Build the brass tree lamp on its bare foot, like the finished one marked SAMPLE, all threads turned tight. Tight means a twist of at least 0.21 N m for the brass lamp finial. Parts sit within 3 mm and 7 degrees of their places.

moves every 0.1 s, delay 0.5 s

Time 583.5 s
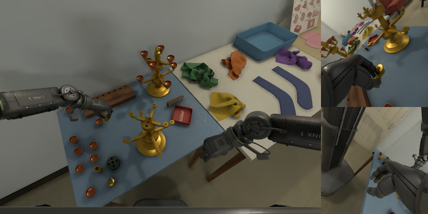C555 R545633291500600500403500475020t513523605i520556605m505556606r492534555l482533550e622556263 L436648345500600499406499467007t513472604i520452606m506453605r492464547l482465543e389560285 E500554

L505494491500502500500
L511487481501504500500
L519479471502507500500
L525474464502511500500
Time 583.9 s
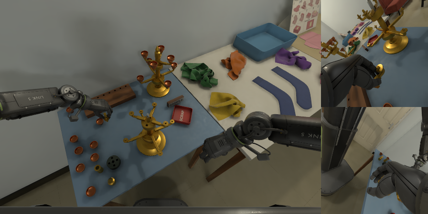C554 R545633292500600501403500475020t513523605i520556605m505556606r492534555l482533550e623556265 L436648346500600500406500467007t513472604i520452606m506453605r492464547l482465543e389560287 E500554

L531469459503515501500
L536466457503517500500
L540463458503520500500e494484493
L542461461503521500500
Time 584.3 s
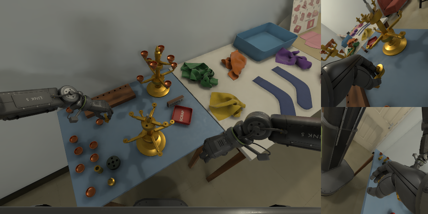C554 R545633291500600500403500475020t513523605i520556605m505556606r492534555l482533550e623556264 L438646342499600500405500470007t513472604i520452606m506453605r492464547l482465543e388558285 E500554

L545460466504522500500
L547459472504522500500
L550459479504522499500
L552460486503521499500
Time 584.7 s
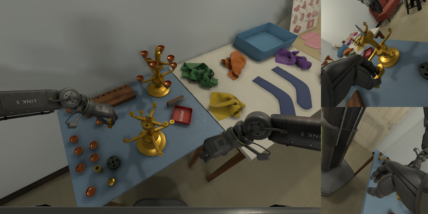C554 R545633291500600500403500475020t513523605i520556605m505556606r492534555l482533550e623556264 L448636330499600504401500485007t513472604i520452606m506453605r492464547l482465543e385551283 E500554

L553463490503519499500
L552470493502516499500
L543485495502512499500
L531501496501508499500
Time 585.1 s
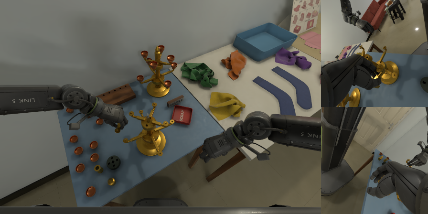C554 R545633292500600500403500475020t513523605i520556605m505556606r492534555l482533550e623556265 L462624320500600509400500509007t513472604i520452606m506453605r492464547l482465543e385546283 E500554

L518512497
L508516497
L502512498
hold
